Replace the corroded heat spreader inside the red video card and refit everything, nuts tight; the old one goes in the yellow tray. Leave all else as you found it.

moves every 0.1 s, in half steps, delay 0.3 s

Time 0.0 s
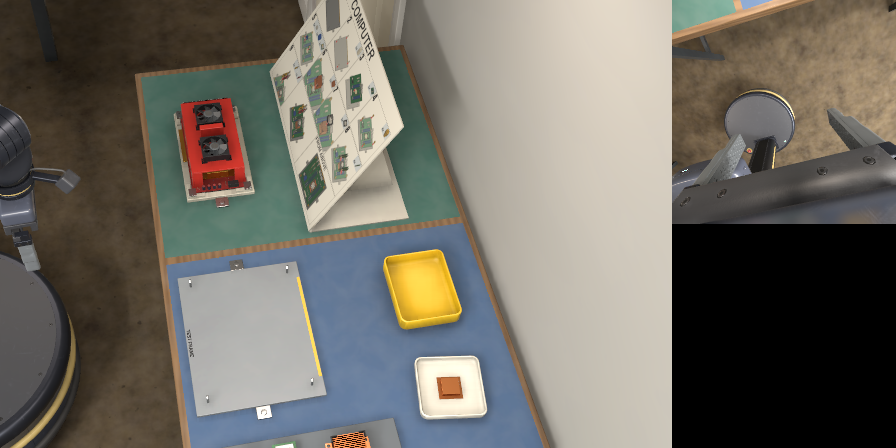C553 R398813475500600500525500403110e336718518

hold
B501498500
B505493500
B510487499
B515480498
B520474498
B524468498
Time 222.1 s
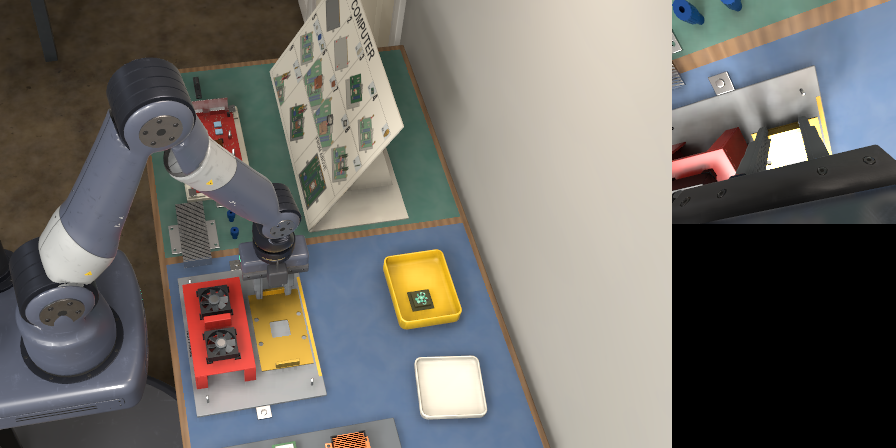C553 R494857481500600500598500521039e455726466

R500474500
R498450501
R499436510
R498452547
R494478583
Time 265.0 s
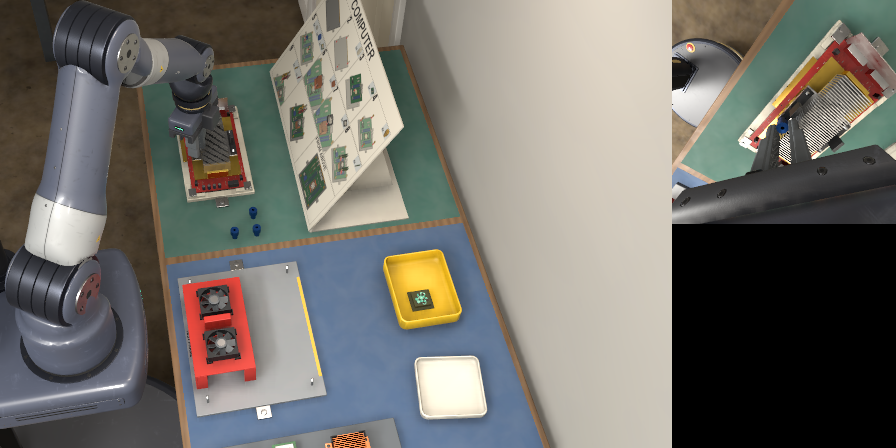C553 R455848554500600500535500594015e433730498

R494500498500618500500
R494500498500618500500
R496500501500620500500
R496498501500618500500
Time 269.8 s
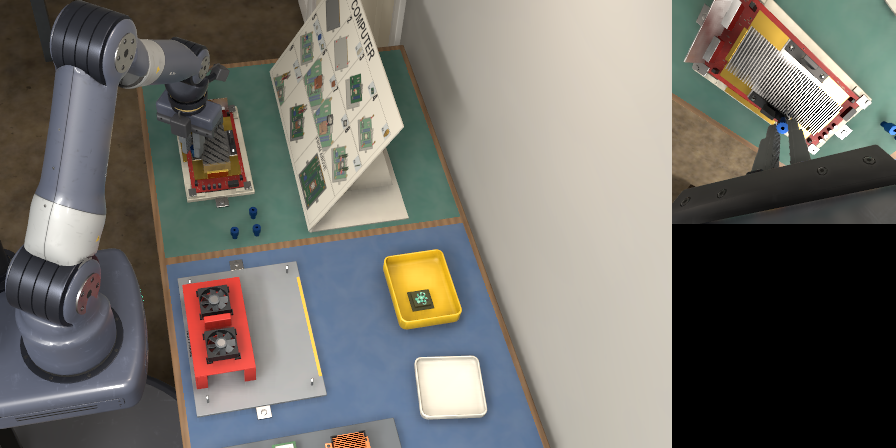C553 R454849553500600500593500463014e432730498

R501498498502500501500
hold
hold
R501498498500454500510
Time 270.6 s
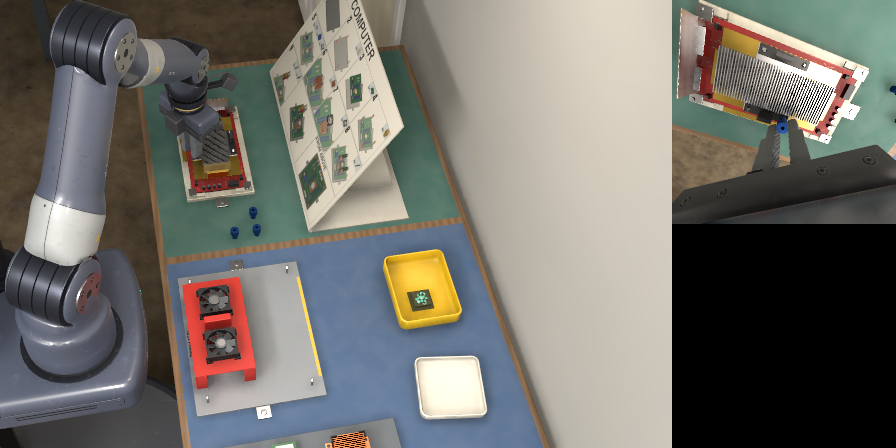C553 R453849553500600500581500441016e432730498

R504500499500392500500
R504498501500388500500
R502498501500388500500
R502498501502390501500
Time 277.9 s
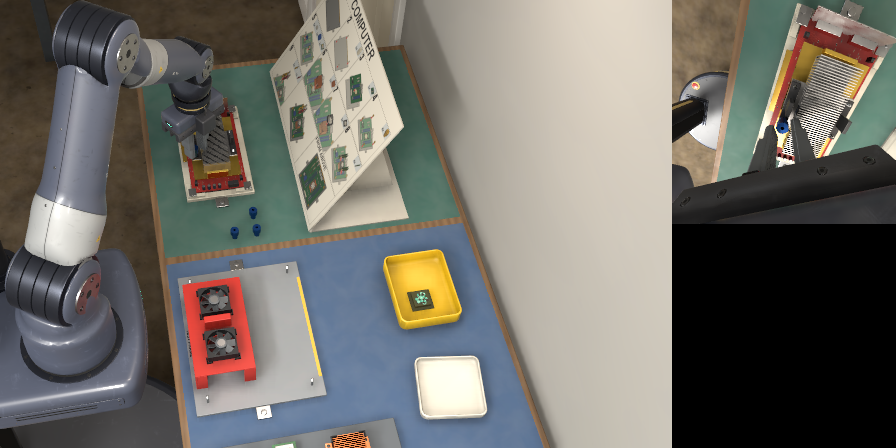C553 R455849553500600500560500580020e432730498

R497498495500610500495
R495498495500618500500
R495498496500618500500
R495498496500620500500
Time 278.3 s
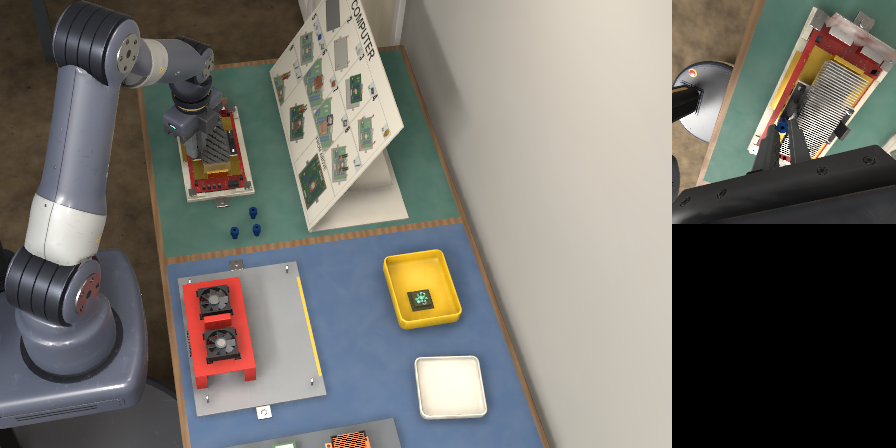C553 R455848553500600500566500575014e433730498

R494498498500618500500
R494498498500618500500
R496498501500618500500
R496498501500602500510
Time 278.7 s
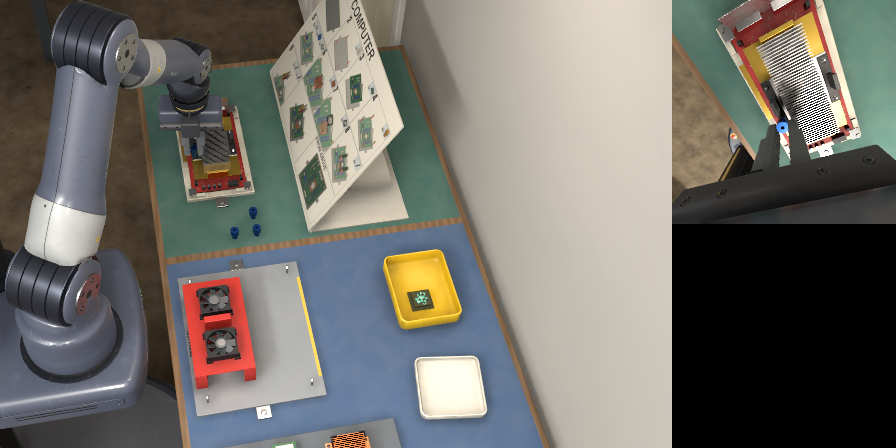C553 R454849553500600500600500495014e432730497

R500498500500520500506
R503498497500430500500
R504500495500390500500
R505500497502384501500
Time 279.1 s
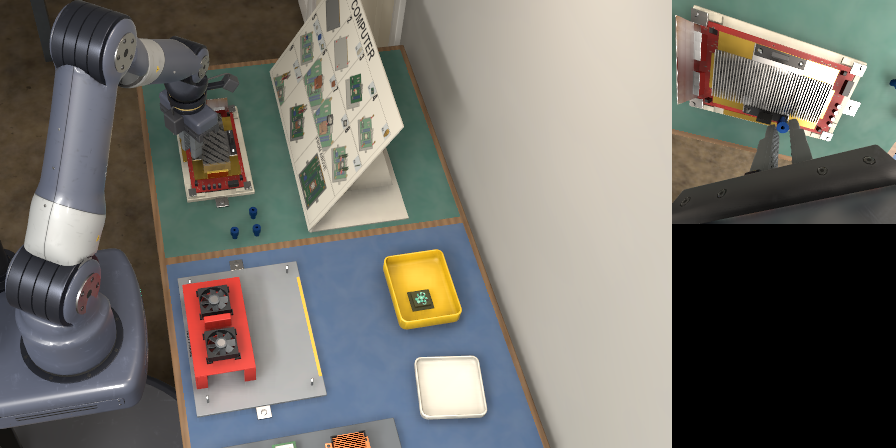C553 R453848553500600500570500429021e432730498

R505498497502380501500
R504498499500382500500
R504500501500382500500
R504500501500382500500
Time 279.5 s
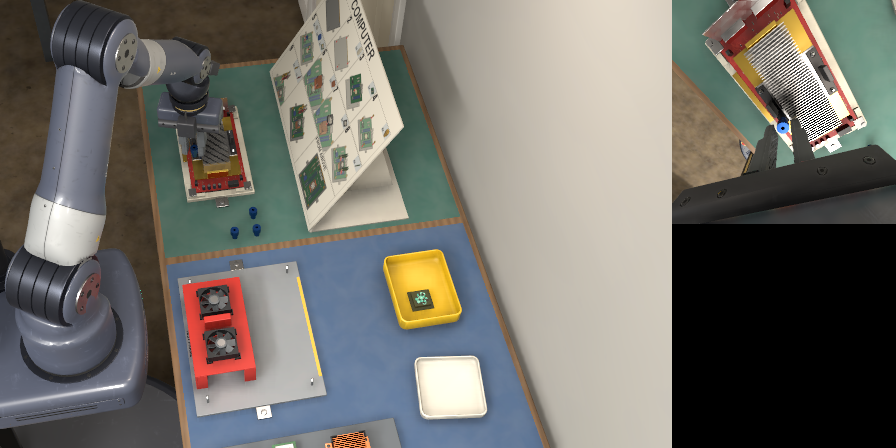C553 R454849553500600500600500501020e432730498

R504498501500384500500
R502498501500398500491
R501498498500482500500
R499498496501570498500
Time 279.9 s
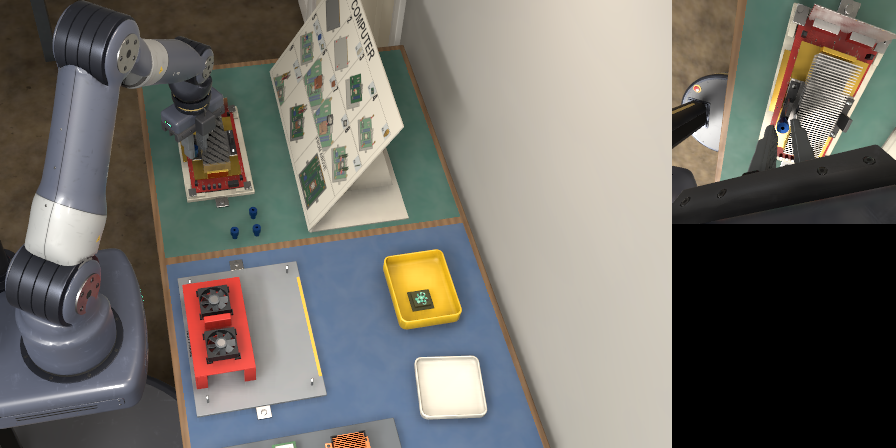C553 R455849553500600500562500579020e433730498

R497498495501610498500
R495498496500616500500
R495498496502616501497
R494498498502618501497
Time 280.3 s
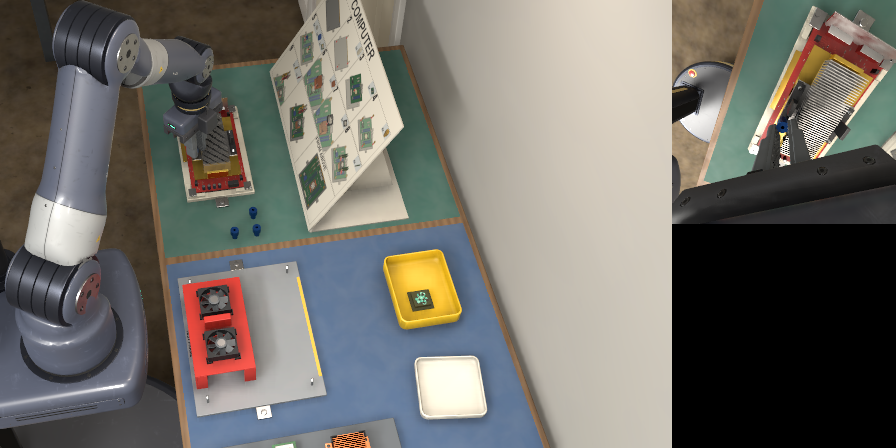C553 R455849553500600500567500575013e432730498

R494498498500620500497
R496498501500618500497
R496498501500618500497
R498498501502602501507
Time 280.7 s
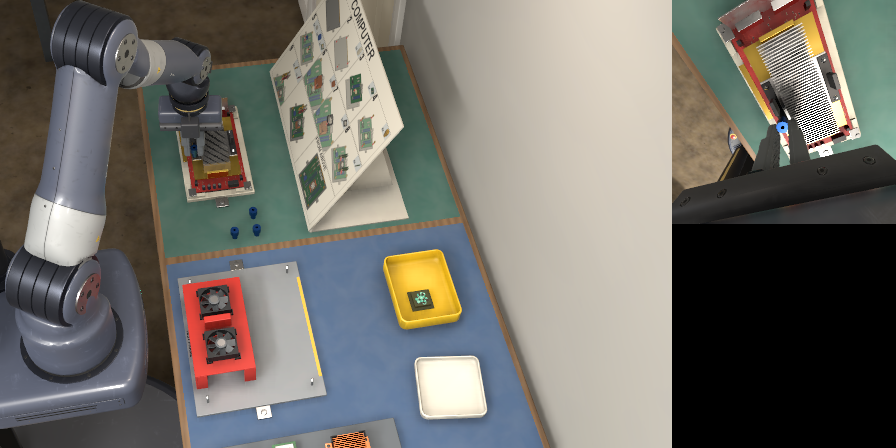C553 R454849553500600500600500495013e432730497

R500498500502518501500
R503498497500430500500
R504500495500390500500
R505500497500382500500
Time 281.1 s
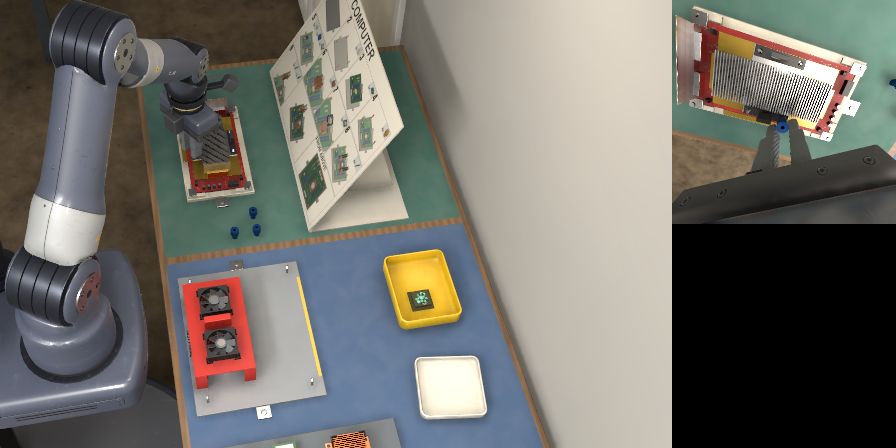C553 R453848553500600500570500429019e431730498

R505498497500382500500
R504498499500382500500
R504498499500382500500
R504500501500382500500
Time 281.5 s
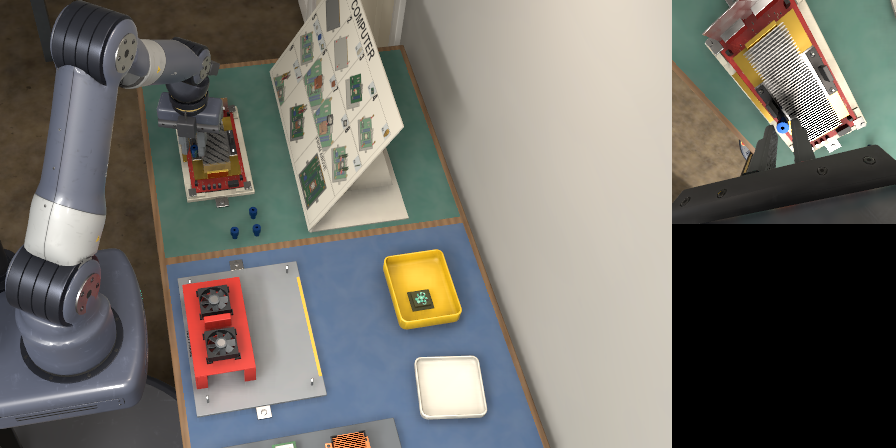C553 R454849553500600500600500501020e432730497

R503500503500380500500
R501498502500398500491
R499498498500478500500
R497498495500564500500
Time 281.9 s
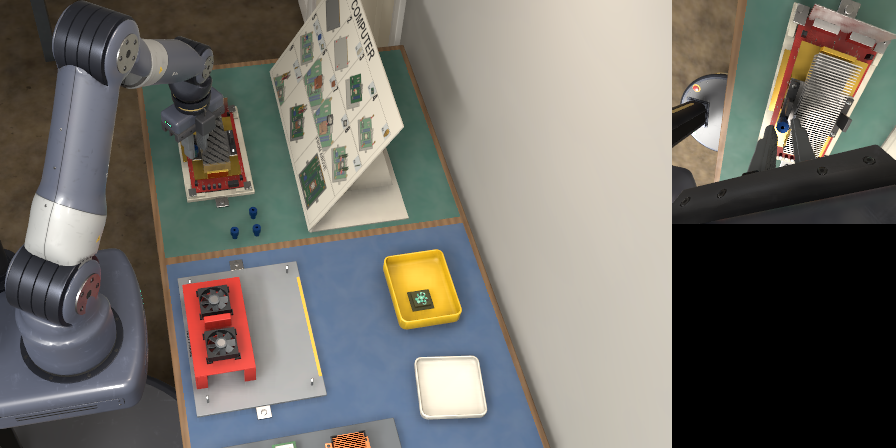C553 R455849553500600500561500579020e432730498

R497498495500604500495
R497498495500610500500
R497498497500612500500
R495498496500612500500
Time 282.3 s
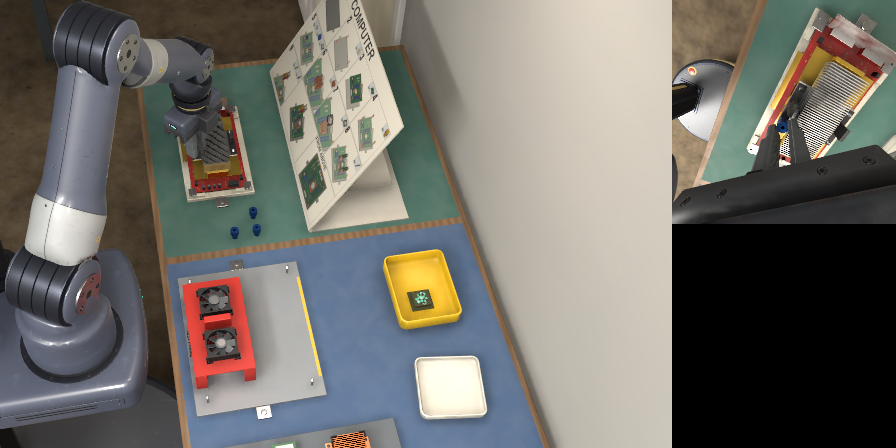C553 R455849553500600500564500577014e433730498

R494498498500612500500
R494498498500610500500
R496498499500610500500
R496498501500604500500
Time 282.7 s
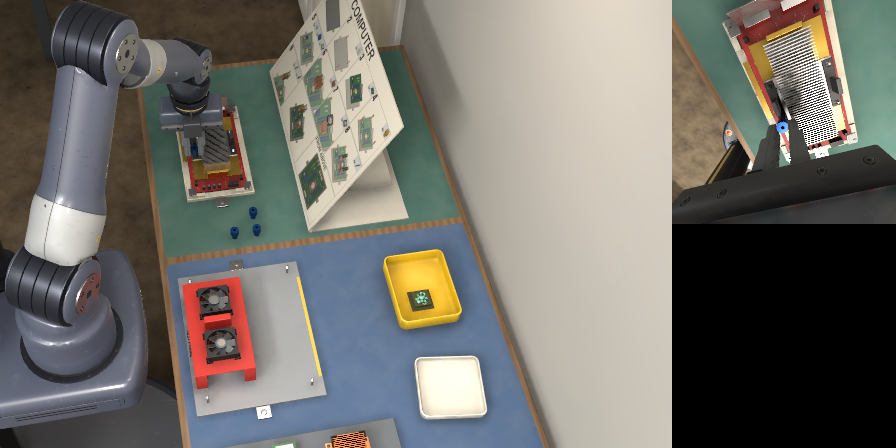C553 R454849553500600500600500504014e432730498

R498498499500566500500
R499498498500522500506
hold
hold
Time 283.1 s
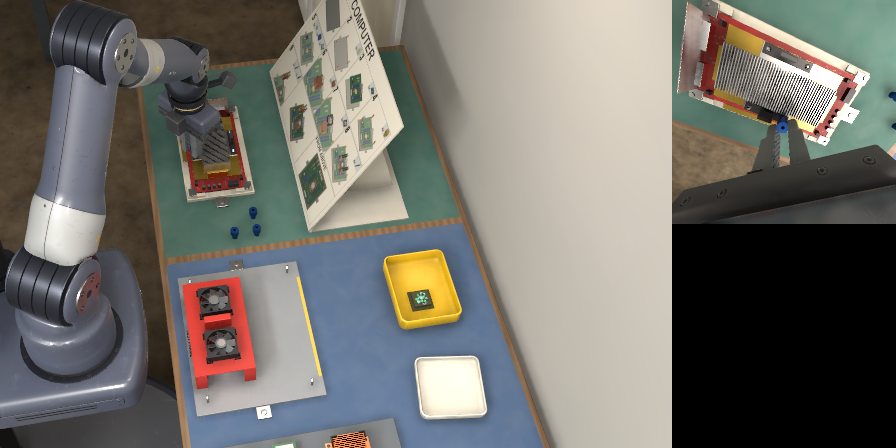C553 R453849553500600500574500433013e432730498

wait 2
R501498496500456500510
R503498497500412500507
R505500497500398500500
R505500497500396500500
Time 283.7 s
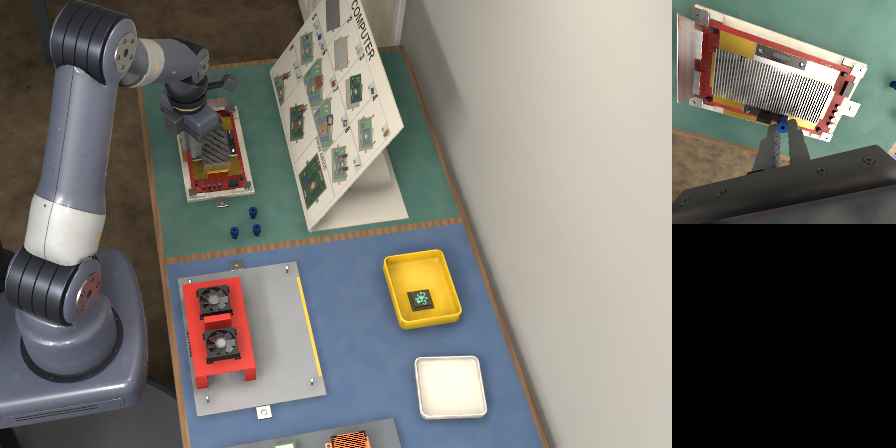C553 R453848553500600500575500434018e432730498

R504498499500396500500
R504498499500396500500
R504500499500396500500
R504500501500398500500
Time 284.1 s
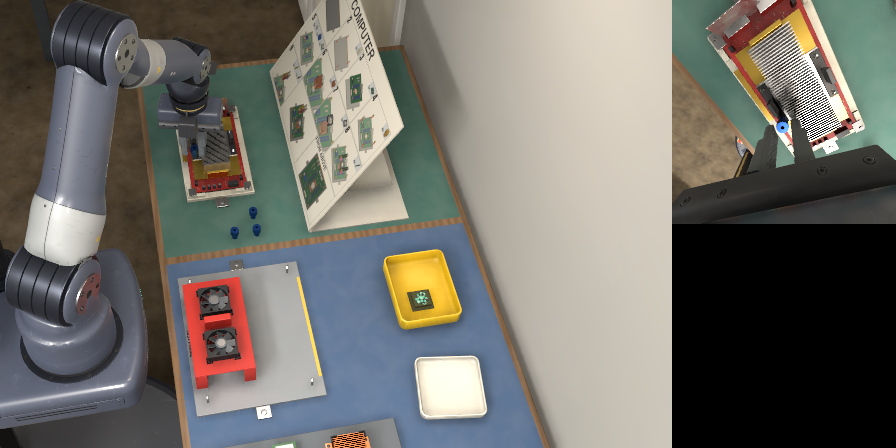C553 R454849553500600500600500505020e432730498

R501498502502396501500
R501498502502408501480
R501498498500466500500
R499498498500530500500
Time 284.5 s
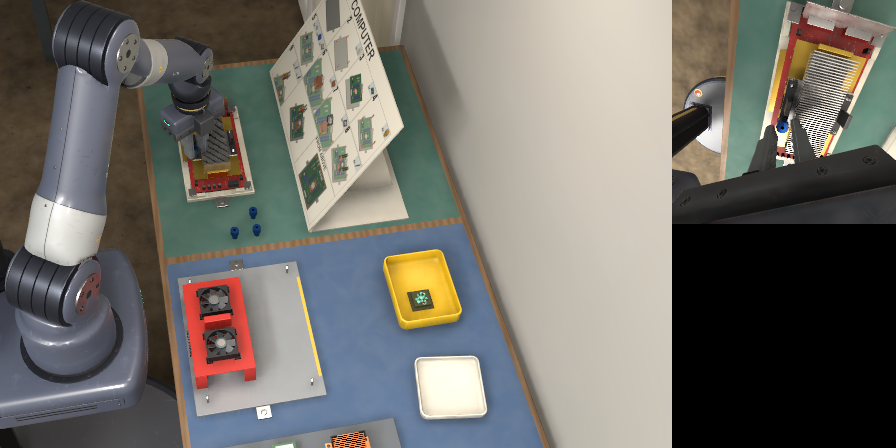C553 R455849553500600500567500574020e432730498

R499498496500560500500
R499498496500566500500
R497498495500566500500
R497498497500568500500
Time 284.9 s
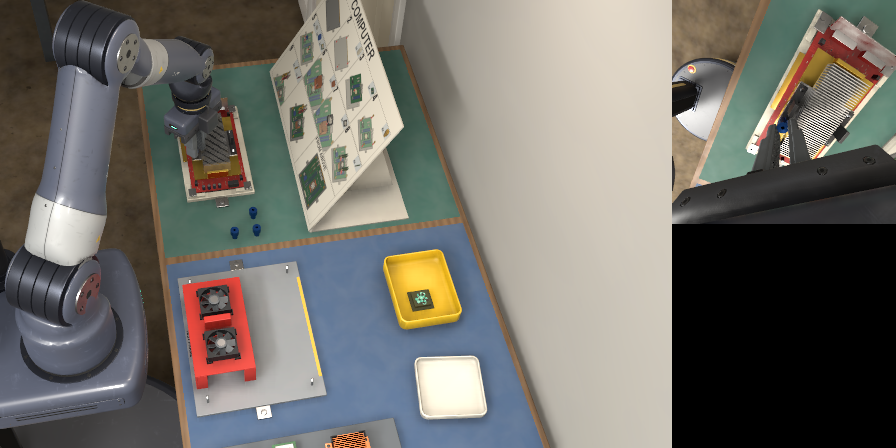C553 R455849553500600500559500581013e432730498

R497498497500566500500
R497498497500564500500
R499498498500548500500
R501498498500484500500
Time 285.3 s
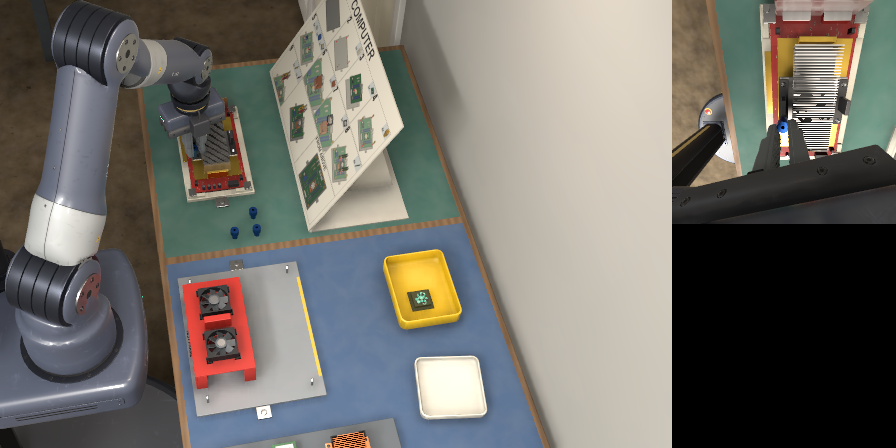C553 R455849553500600500590500543013e432730497

hold
hold
hold
hold
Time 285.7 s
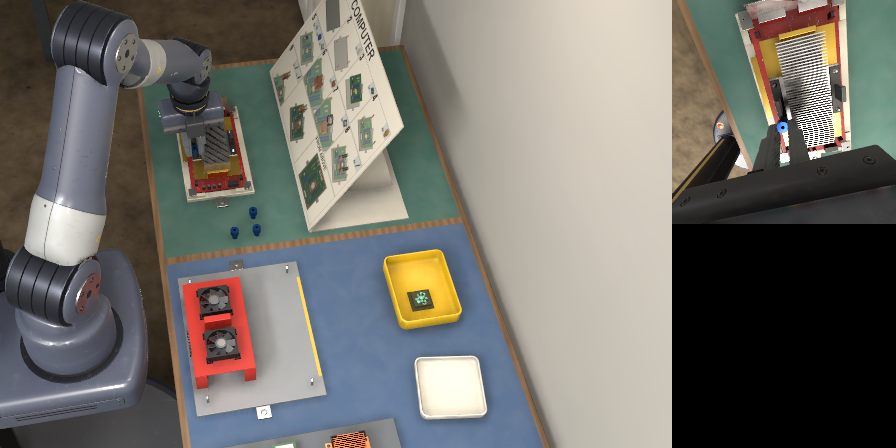C553 R455849553500600500595500532013e432730497

R499498498500514500500
R499498498500528500500
R499498498500534500500
R499498498500534500500
R499498498500522500500
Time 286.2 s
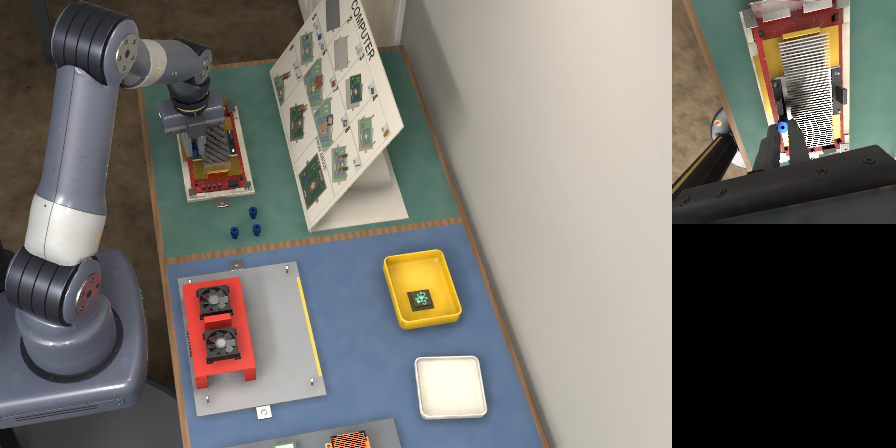C553 R454849553500600500596500529013e432730497

hold
hold
R501498498500502500510
R501498498500502500509
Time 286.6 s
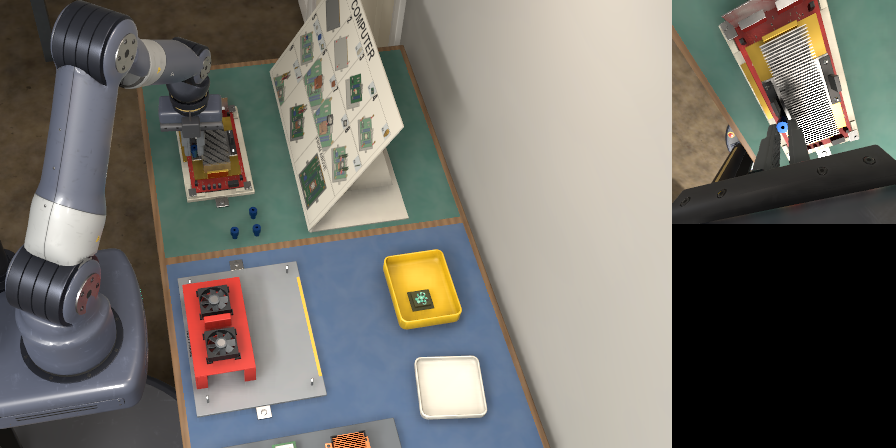C553 R454849553500600500600500509013e432730497

hold
hold
hold
hold
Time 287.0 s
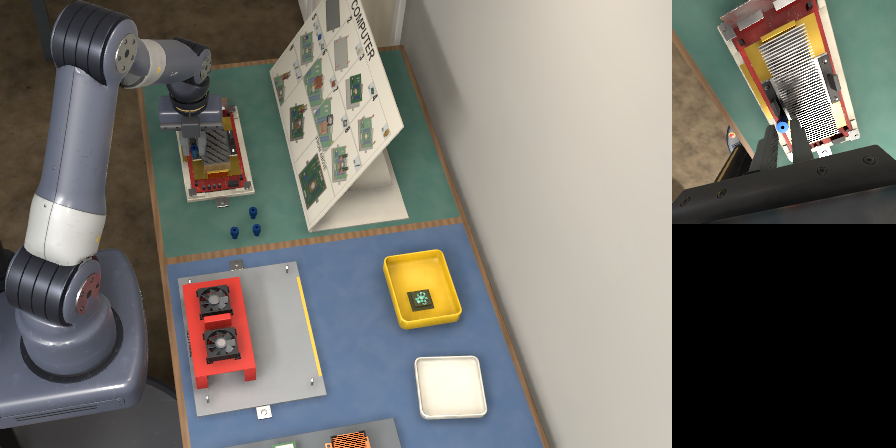C553 R454848553500600500600500508022e432730497

R499488498
R502478494
R518478478500498500500
R537484456500496500500
R553490436500494500500
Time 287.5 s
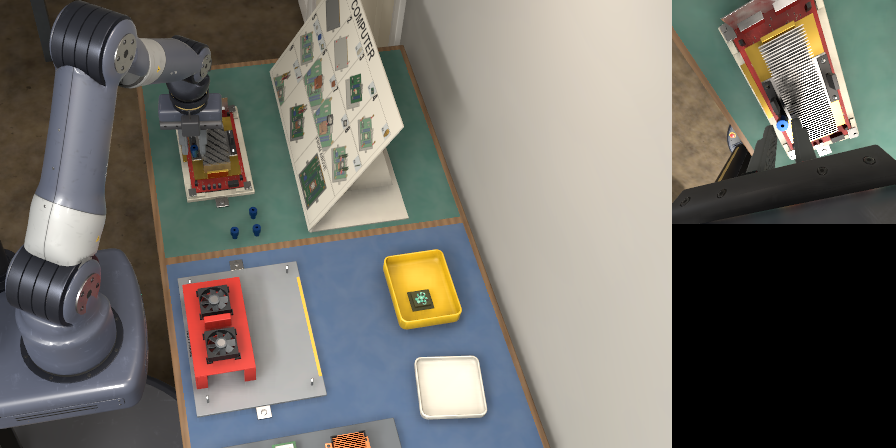C553 R454848553500600500600500508022e432729497

R564496424500492500500
R568500419500492500500
R570500420500492500500
R568498419500490500500
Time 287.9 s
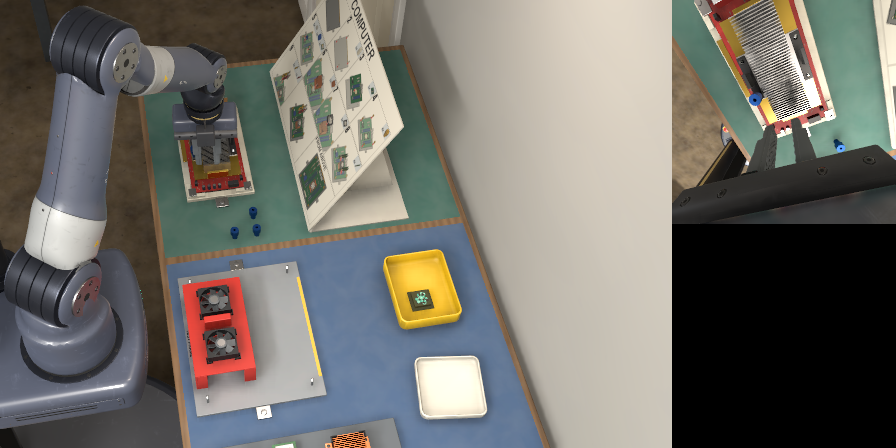C553 R463844542500600500599500512022e434726490

R565500420500490500500
R555510434
R540522451499496498500
R522526473
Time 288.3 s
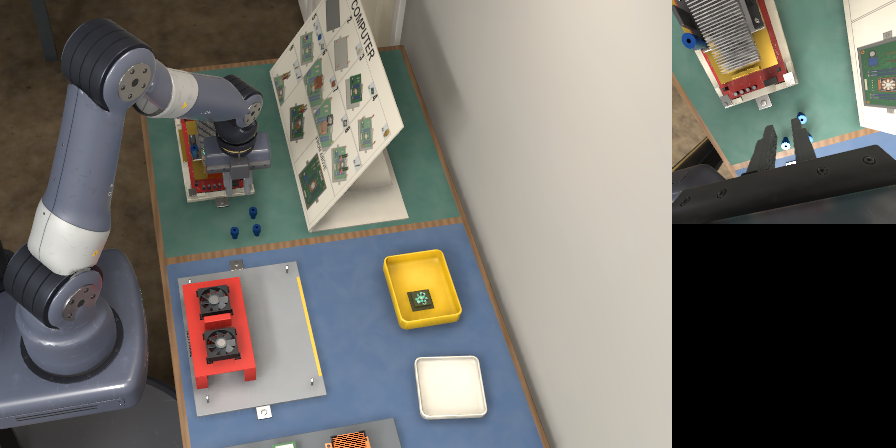C553 R478844524499600501598501519022e440724482

R506522491
R500512500500500500500
R498504499
hold
